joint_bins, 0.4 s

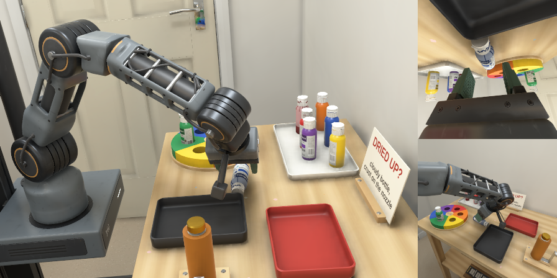R joints 31 27 86 34 82 -121, 511 -151 61, 12 57 -82, -98 18 -2, 56. Torso joints 289. Base. Camera 474 -928 492, -2 90 -43, 100 -2 -9

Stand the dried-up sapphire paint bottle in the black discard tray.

128 134 137 130 116 120 153 128 128 128 128
